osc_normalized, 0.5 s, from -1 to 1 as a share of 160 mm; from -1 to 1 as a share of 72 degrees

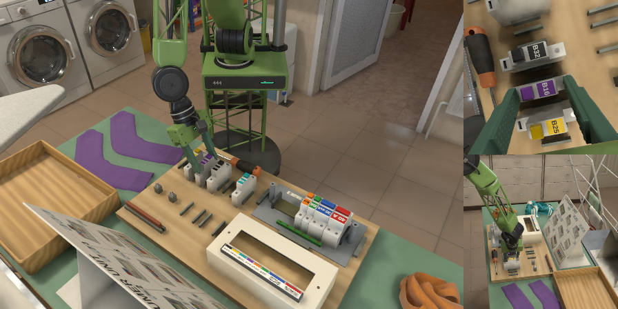R 743 -54 80, 23 33 -92, 81 -58 0, 58. Base. Camera 1437 63 720, -75 -5 -66, -4 100 -3

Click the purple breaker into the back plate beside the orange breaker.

[0.005, 0.003, -0.001, 0.000, 0.000, 0.000, 0.70, 0.000, 0.000, 0.000]
